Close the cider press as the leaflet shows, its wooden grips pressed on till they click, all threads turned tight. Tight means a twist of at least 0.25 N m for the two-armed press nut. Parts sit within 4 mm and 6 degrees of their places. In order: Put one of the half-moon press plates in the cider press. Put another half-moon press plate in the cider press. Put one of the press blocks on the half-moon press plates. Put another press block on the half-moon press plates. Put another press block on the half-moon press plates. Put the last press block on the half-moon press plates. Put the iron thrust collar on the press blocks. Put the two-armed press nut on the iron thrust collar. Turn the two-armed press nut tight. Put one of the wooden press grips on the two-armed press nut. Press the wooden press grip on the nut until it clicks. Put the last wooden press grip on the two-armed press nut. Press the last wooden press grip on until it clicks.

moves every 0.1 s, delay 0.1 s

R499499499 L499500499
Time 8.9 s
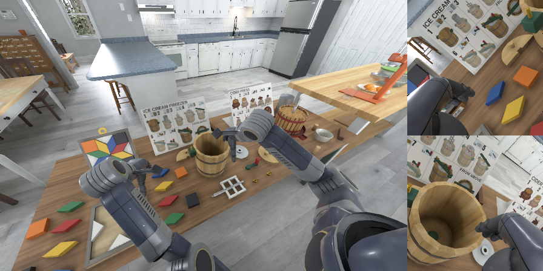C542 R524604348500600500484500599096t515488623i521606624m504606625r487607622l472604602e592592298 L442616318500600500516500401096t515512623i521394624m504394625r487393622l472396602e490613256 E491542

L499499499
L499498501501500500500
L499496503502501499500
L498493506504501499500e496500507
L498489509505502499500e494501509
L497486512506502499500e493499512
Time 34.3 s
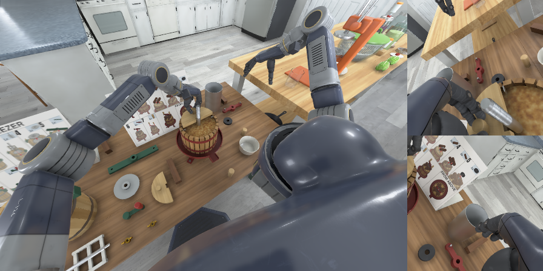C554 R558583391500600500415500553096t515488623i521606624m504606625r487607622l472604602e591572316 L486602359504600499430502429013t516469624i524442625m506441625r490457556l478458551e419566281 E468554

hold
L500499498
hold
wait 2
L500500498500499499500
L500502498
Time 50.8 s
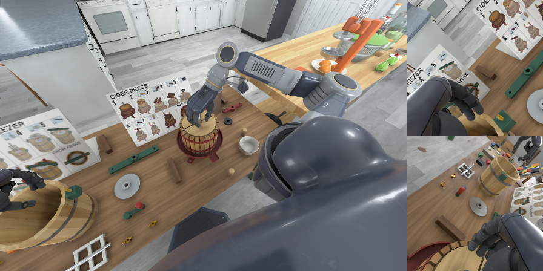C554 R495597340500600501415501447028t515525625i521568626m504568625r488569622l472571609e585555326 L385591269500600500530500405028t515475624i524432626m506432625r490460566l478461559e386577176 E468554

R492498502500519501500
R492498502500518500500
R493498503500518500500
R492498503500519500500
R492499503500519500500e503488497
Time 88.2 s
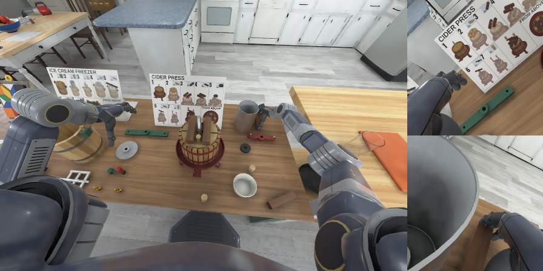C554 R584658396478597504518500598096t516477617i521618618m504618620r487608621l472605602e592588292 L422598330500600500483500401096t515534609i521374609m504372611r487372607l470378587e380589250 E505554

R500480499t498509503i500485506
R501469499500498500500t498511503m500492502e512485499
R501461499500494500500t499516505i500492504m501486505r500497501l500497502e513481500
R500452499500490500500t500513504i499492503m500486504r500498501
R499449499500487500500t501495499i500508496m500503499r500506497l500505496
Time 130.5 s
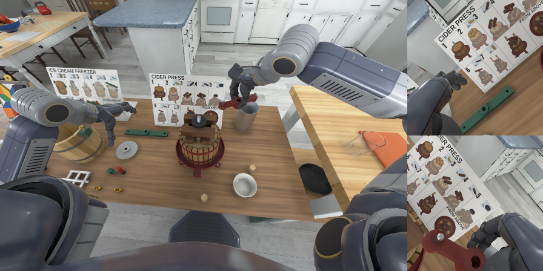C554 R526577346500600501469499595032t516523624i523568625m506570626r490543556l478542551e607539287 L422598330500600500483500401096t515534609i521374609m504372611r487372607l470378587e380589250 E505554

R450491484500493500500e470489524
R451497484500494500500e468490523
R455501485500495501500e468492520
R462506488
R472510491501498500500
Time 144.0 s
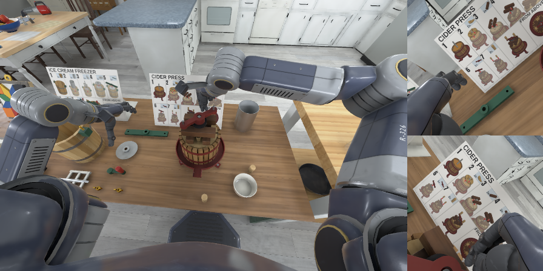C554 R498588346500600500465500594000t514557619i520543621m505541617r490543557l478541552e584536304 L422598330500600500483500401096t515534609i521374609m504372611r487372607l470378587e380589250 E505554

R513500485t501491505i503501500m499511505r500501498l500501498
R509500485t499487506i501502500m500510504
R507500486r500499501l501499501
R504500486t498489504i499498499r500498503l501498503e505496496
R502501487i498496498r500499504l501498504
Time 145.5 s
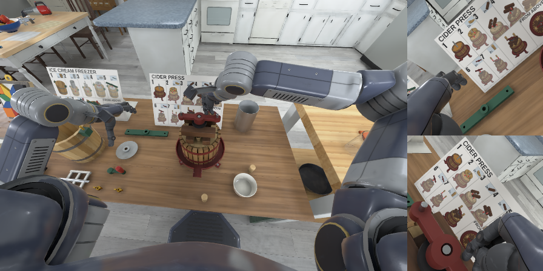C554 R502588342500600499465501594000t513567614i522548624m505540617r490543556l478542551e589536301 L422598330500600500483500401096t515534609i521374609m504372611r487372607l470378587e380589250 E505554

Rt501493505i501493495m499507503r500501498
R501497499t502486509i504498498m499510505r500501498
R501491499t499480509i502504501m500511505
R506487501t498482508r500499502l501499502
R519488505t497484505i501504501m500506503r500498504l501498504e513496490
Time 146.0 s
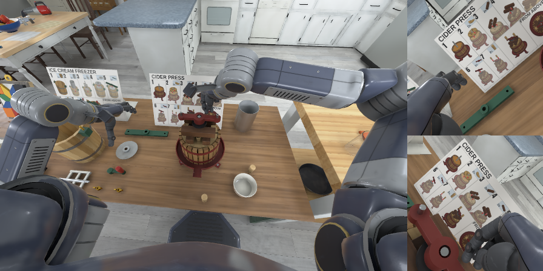C554 R502586342500600500465500594000t516559620i525547622m504547621r490544554l478543549e589536301 L422598330500600500483500401096t515534609i521374609m504372611r487372607l470378587e380589250 E505554

R532496504t496485505i501503500m499506503r500498504l501498504e524500483
R539511496t496480506i503511502m499514504r500499504e532509478
R540525486500501500500t496463508i504523503m500524504r500499503l500499503e534515475
R537533480t496460506i502528502m500527503r500497504l500499506e532519474
R533536476500502500500t499474501m501519501r500497504e529519473
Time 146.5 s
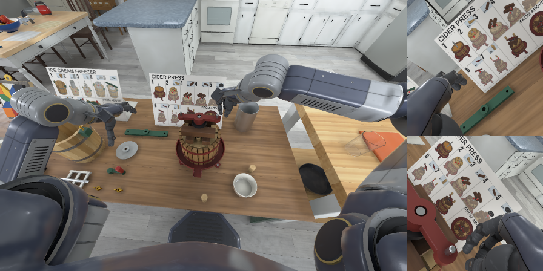C554 R520591341500600500466500594016t513534627i529564624m504565624r490541561l478540555e602538291 L422598330500600500483500401096t515534609i521374609m504372611r487372607l470378587e380589250 E505554

R532537475t500488498i498509500m501509500r500499503e526520471
R531538475500501500500t501495498i498503500m501503500e525519468
R531538475500502500500i497501500r500501501
R531537475t501499499m501500500r500501501
R531537475500501500500r500501501
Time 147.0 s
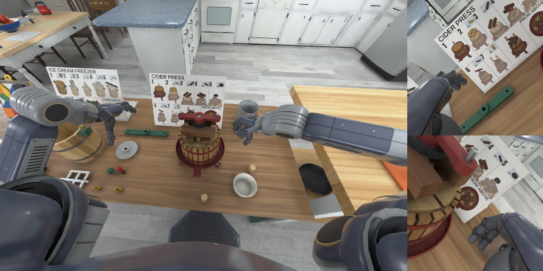C554 R537612328500600500469500595048t513515625i525578624m505578625r490539565l478540559e617549274 L422598330500600500483500401096t515534609i521374609m504372611r487372607l470378587e380589251 E505554

R531538476500501500500t501500500i499500501r500501501e516521456 Le501500501
R530538476500502500500t501500500e512518456
R527537478
R521535482t501500499
R516531488
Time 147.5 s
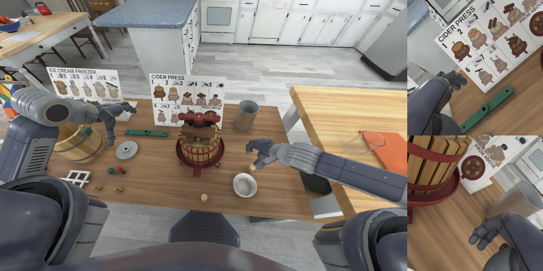C554 R553633316500600500471500596048t514515625i524578625m506578625r490540566l478540559e625561251 L422598330500600500483500401096t515534609i521374609m504372611r487372607l470378587e380589251 E505554

R509526493
R504518496
R501509498
hold
hold
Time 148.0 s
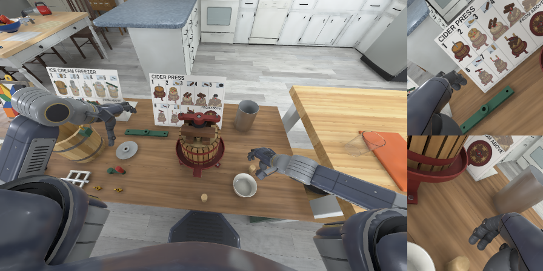C554 R557643313500600500471500596048t515515624i524578625m506578625r490540566l478540559e625568243 L422598330500600500483500401096t515534609i521374609m504372611r487372607l470378587e380589251 E505554

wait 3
R500499500
hold
hold
R499511499
R499522499501501500500t500504500i500496500m500497500
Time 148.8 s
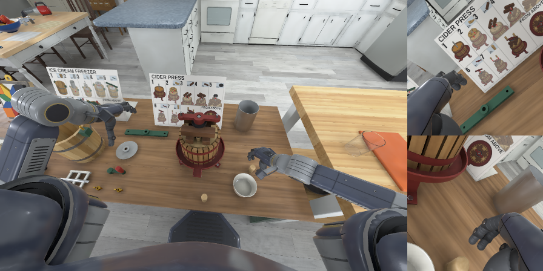C554 R557643313500600500471500596048t515515624i524578625m506578625r490540566l478540559e625568243 L422598330500600500483500401096t515534609i521374609m504372611r487372607l470378587e380589251 E505554

R500523499t500505500i500495500m500496500
R500518499i500495500m500496500e497511500
R500510499t500504500i500495500m500496500e498505503
Ri500495500m500496500e499502501
Rt500503500i500495500m500496500
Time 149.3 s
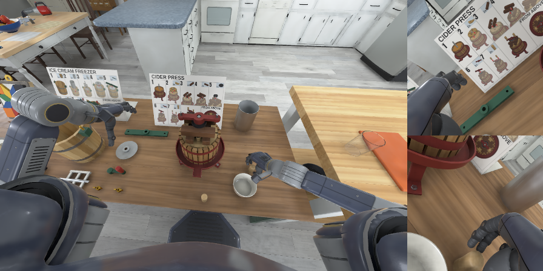C554 R556653313500600500472500596036t515521624i524571625m506573625r490540566l478540559e623576242 L422598330500600500483500401096t515534609i521374609m504372611r487372607l470378587e380589251 E505554

Rt500503500i500495500m500496500
Rt500503500i500495500m500496500
Rt500503500i500495500m500496500
Rt500503500i500495500m501496500
Rt500503500i500495500m501496500
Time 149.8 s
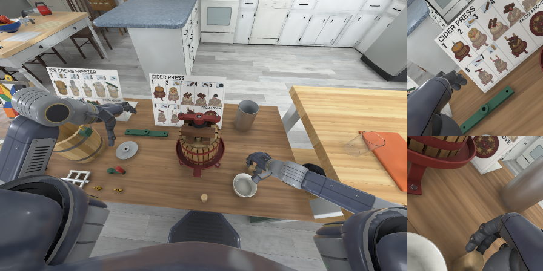C554 R556653313500600500472500596025t515525624i524563625m506566625r490540566l478540559e623576242 L422598330500600500483500401096t515534609i521374609m504372611r487372607l470378587e380589251 E505554

Rt500504500i499495500m500496500
Rt500500501i499499500m500501500
Rt501509498i499496498m500498499r500500499
Rt502518495i499492497m500494497r500500497l501500498
Rt502523492i498489496m499490496
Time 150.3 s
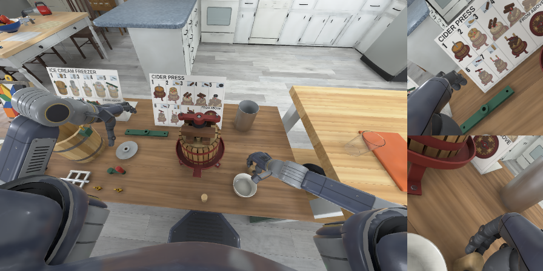C554 R556653313500600500472500596021t515527624i524561625m507564625r490540565l478540559e623576242 L422598330500600500483500401096t515534609i521374609m504372611r487372607l470378587e380589251 E505554

Rt502521493m499490496r500500497l501501497
R500495500t502521493i498488496m499488496r500500497
R499486500r500500497l500500498
R496476501r500500497l500500498
R492468502
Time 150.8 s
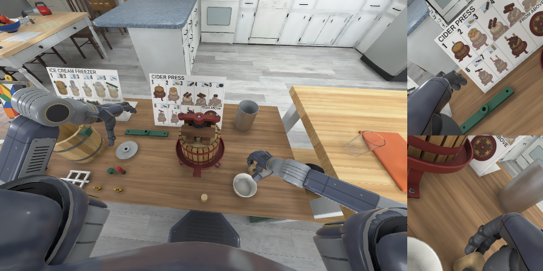C554 R556649314500600500472500596018t515529624i524559625m506564625r490540560l479540555e623575242 L422598330500600500483500401096t515534609i521374609m504372611r487372607l470378587e380589251 E505554

R487462505r500501497l500501498
R482457507
R478455509e497478535
R475456511r499501499l500501498e495477540
R474456512e491478541
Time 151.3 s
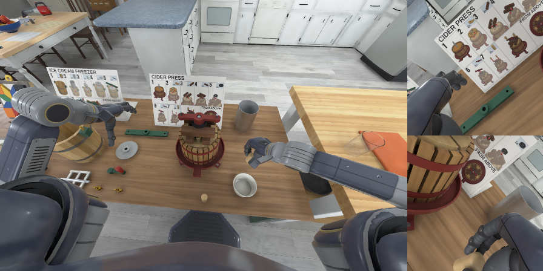C554 R547627318500600501472499596018t515529624i524559625m506563625r490541557l478541553e624565254 L422598330500600500483500401096t515534609i521374609m504372611r487372607l470378587e380589251 E505554

R474456511e487477540
R475456511r500501499e486476538
R475457511e482474535
R474457511500500500500
R474456512
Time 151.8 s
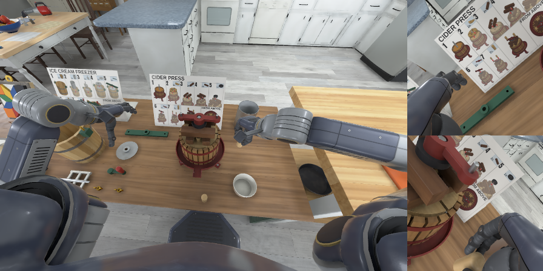C554 R531601325500600500472500596018t515529624i524559625m506563625r490543556l478542551e615549278 L422599330500600500483500401096t515534609i521374609m504372611r487372607l470378587e380590250 E505554

R474456512
R474456511e476473524
R475457511e474476522
R476458510e474488523
R477463510e476494522
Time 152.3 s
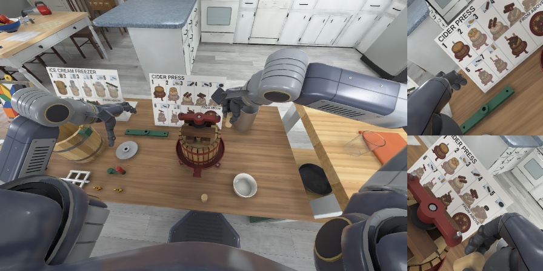C554 R518579331500600500472500596018t515529624i524559625m506564625r490543556l478542551e605537289 L422598330500600500483500401096t515534609i521374609m504372611r487372607l470378587e380589251 E505554

R480472509
R484484507
R490499504
R496506501
hold
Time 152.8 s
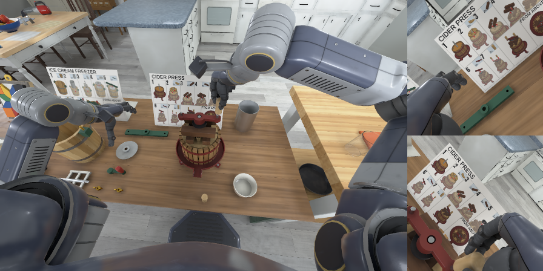C554 R509570335500600500472500596018t515529624i524559625m506564625r490543556l478542551e594534297 L422598330500600500483500401096t515534609i521374609m504372611r487372607l470378587e380589250 E505554

R501501499
hold
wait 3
R502500498
hold
hold
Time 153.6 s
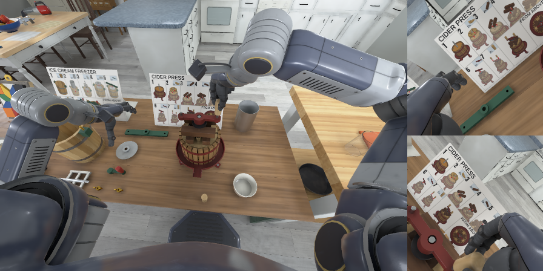C554 R509571335500600500472500596018t515529624i524559625m506564625r490543556l478542551e594535297 L422598330500600500483500401096t515534609i521374609m504372611r487372607l470378587e380589250 E505554

hold
R499500500500500498500
R497501500499500496500
R497502500
R500502499500500499500
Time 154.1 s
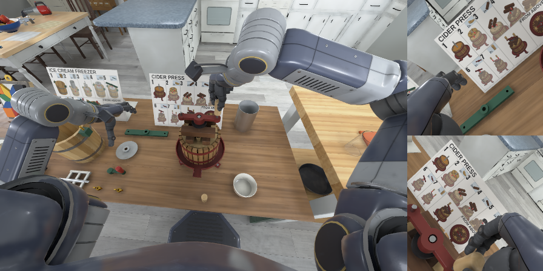C554 R508572335503600499472501596018t515529624i524559625m506564625r490543556l478542551e592534298 L422598330500600500483500401096t515534609i521374609m504372611r487372607l470378587e380589250 E505554

R501501499
R502501499
R501502499
R501503499
R501504498
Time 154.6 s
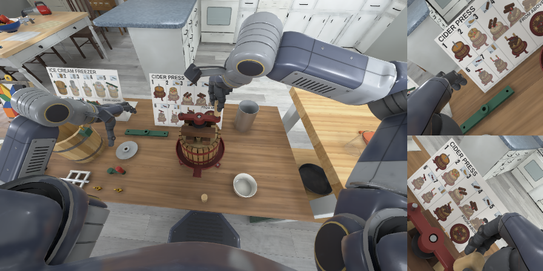C554 R509573336504600500472501596018t515529624i524559625m506564625r490543556l478542551e591534299 L422598330500600500483500401096t515534609i521374609m504372611r487372607l470378587e380589250 E505554

R501504498
Rt501521493
hold
hold
R500503499
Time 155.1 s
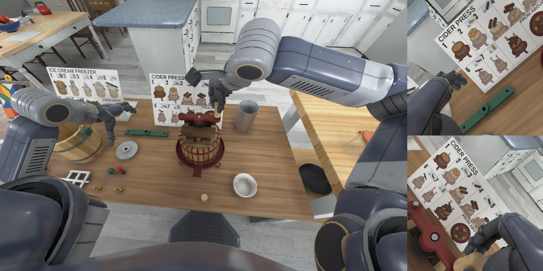C554 R509574335504600500472501596018t514529624i524559625m506564625r490543556l478542551e592535299 L422598330500600500483500401096t515534609i521374609m504372611r487372607l470378587e380589250 E505554

R501507499t501515496i498493498m500491497
R501505499t500505499i499498499m500497499
R501501499t500499500i500501500m500501500
Rt500498500i500502500m500502500
Rt500497500i500503500m500503500
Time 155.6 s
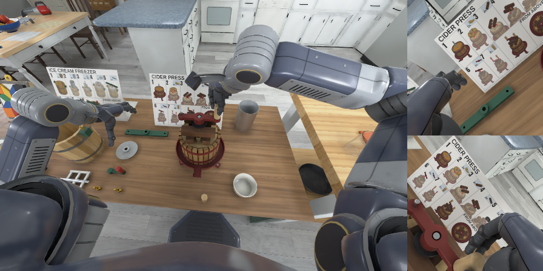C554 R509576335504600500472501596021t514527624i524560625m506565625r490543556l478542551e592536299 L422598330500600500483500401096t515534609i521374609m504372611r487372607l470378587e380589250 E505554

hold
Ri500503500
Rt501501500i500505500r500498503l500500503
R501499499r500498506l501498505
R501493499r500498505l501497506e499493498
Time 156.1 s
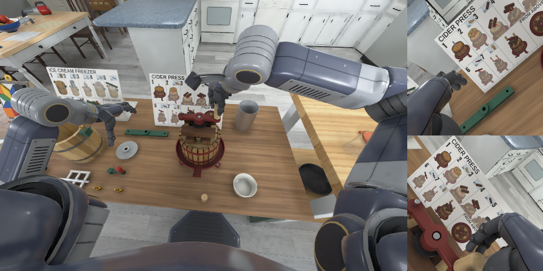C554 R509576335504600500472501596027t514525624i524567625m506567625r490541559l478541554e592536299 L422598330500600500483500401096t515534609i521374609m504372611r487372607l470378587e380589250 E505554

R501486499t501504500i499496500m501496500r500499507l501498506
R503486498500500502500t500505500m501495500r500500505
R504490498501499503500t500505500i500495500m500495500
R504495499501499503500t500504500i500495500m500494500
R502498499500500501500t500504500i500496500
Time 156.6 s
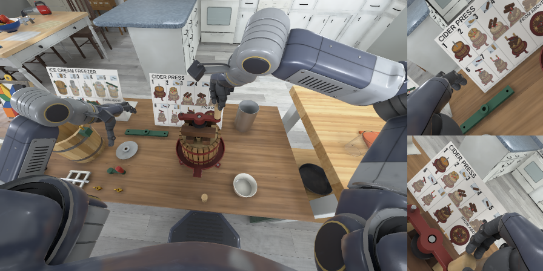C554 R509571335501600500472500596015t515531624i524561625m506561626r490540566l479539560e594534297 L422598330500600500483500401096t515534609i521374609m504372611r487372607l470378587e380589251 E505554

R501502499t500504500i500497500
R500505498t501507498i499497499m500496498r500500499
R500508498r500500498l500500498
R501510498r500500497
R501512499l500500498
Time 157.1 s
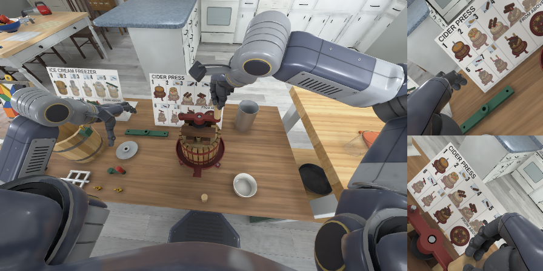C554 R509572336500600501472499596010t515534624i523558625m507560625r490540565l479539559e594535298 L422598330500600500483500401096t515534609i521374609m504372611r487372607l470378587e380589251 E505554

R501513499499500500500r500501498l500500498
R501513498
R501512498t501504500i500499500m500496499
R501506498t500501500m500498500r500499501l500500501
R501501498t500499500i500501500m500501500
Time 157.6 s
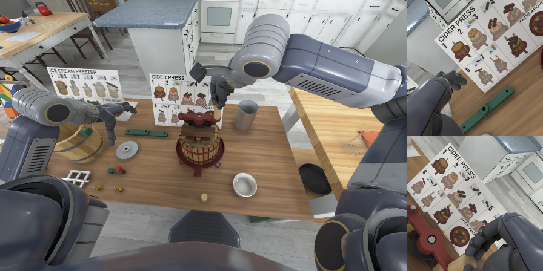C554 R509572336500600501472499596010t515534623i523558625m507561626r490541562l478539556e594536298 L422598331500600500483500401096t515534609i521374609m504372611r487372607l470378587e380589252 E505554

R501500498t500497500i500502500m500502500
Rt500496500i500504500m500504500
Rt500495500i500506500m500506500
Rt500494501i500508501r500500501l501500501
Rt500496501i500507501r500500502
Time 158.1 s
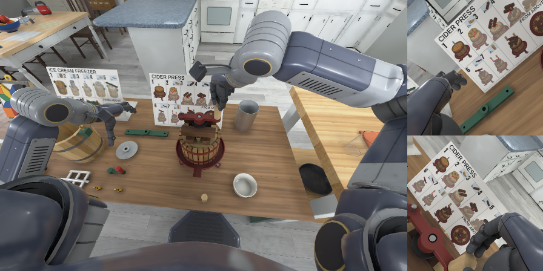C554 R509572335501600500472500596021t515529623i523563625m507566626r490540563l478539558e594535298 L422598330500600500483500401096t515534609i521374609m504372611r487372607l470378587e380589251 E505554

Ri501503501l500500501
R500503499i501500500l500500501
R500507499t501505500i500495500m500495500r500500501
R501508499i500494500
R501507499t500505500i500494500m500494500e503501499
